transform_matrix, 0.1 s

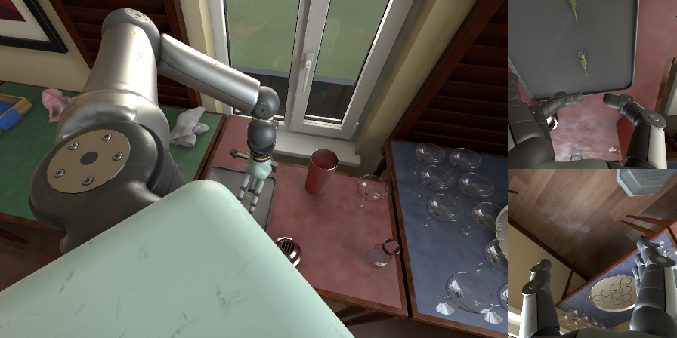R 424 -541 1083, 0 0 -100, 0 100 0, 126, tips 0 -75 145, 23 74 147, 0 74 147, -23 74 147. L 377 384 827, -1 0 -100, 90 43 -1, 27, tips 0 24 129, 23 -102 129, 0 -21 131, -23 -103 129. Base. Head 52 53. Camera 99 58 1483, 37 47 -80, 79 -62 0
right matrix: -1.000 0.000 -0.002 0.424 0.000 1.000 0.002 -0.541 0.002 0.002 -1.000 1.083; gripper: 0.126; thumb: 0.000 -0.075 0.145; index: 0.023 0.074 0.147; middle: 0.000 0.074 0.147; ring: -0.023 0.074 0.147
left matrix: -0.428 0.904 -0.012 0.377 0.904 0.428 -0.002 0.384 0.003 -0.012 -1.000 0.827; gripper: 0.027; thumb: 0.000 0.024 0.129; index: 0.023 -0.102 0.129; middle: 0.000 -0.021 0.131; ring: -0.023 -0.103 0.129
base: 0.000 0.000 0.000
head: 0.905 0.929

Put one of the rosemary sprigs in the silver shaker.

right matrix: -1.000 0.000 -0.001 0.424 0.000 1.000 0.001 -0.541 0.001 0.001 -1.000 1.082
left matrix: -0.482 0.876 -0.001 0.363 0.876 0.482 -0.001 0.391 0.000 -0.001 -1.000 0.808; gripper: 0.026; thumb: 0.000 0.023 0.129; index: 0.023 -0.103 0.128
